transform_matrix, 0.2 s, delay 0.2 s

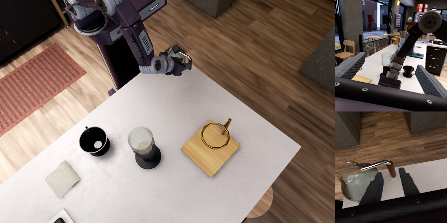R 433 10 997, -4 74 -67, 100 5 0, 36. L 363 127 1297, 37 -93 -7, -92 -36 -17, 110. Camera 877 -487 1849, -34 29 -90, 70 71 -4
right matrix: -0.034 0.999 -0.038 0.433 0.672 0.051 0.739 0.010 0.740 -0.001 -0.673 0.997; gripper: 0.036
left matrix: -0.129 -0.920 0.371 0.363 -0.126 -0.356 -0.926 0.127 0.984 -0.166 -0.070 1.297; gripper: 0.110

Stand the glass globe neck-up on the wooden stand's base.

right matrix: -0.034 0.999 -0.040 0.431 0.668 0.052 0.743 0.051 0.744 -0.001 -0.669 0.961
left matrix: -0.130 -0.920 0.371 0.364 -0.127 -0.356 -0.926 0.127 0.983 -0.167 -0.070 1.297
